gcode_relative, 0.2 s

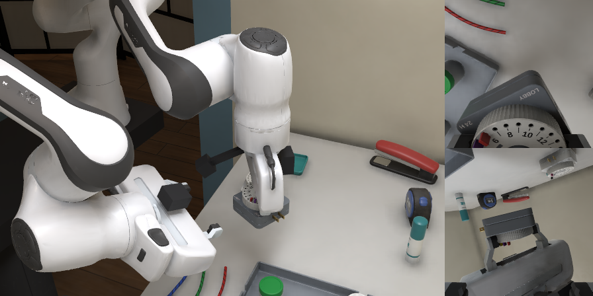R 671 -50 179, 30 90 -33, -89 38 24, 80. L 722 67 155, 0 0 -100, -62 78 0, 66. Camera 1074 -588 757, -45 69 -56, 85 53 -2

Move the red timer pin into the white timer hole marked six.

T1 G91 G1 X12.9 Y19.8 Z-22.6 A6.3 B-9.4 C0.7 S80.0
T2 G91 G1 X-2.0 Y-5.5 Z3.4 A0.3 B0.3 C3.4 S55.7
